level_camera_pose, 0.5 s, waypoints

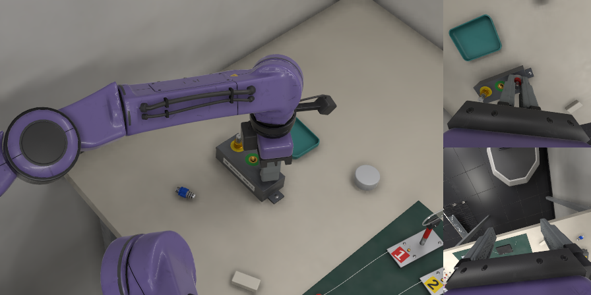R -44 823 318, 0 100 0, -55 0 84, 94. L 115 973 704, 5 100 2, 14 2 -99, 15. Camera 1021, 3 79 61, 100 -4 0
R489706329500600500445500584094 L529743426505600502514502401015

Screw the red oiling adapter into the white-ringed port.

R489706330 L529743426505600502516502401030
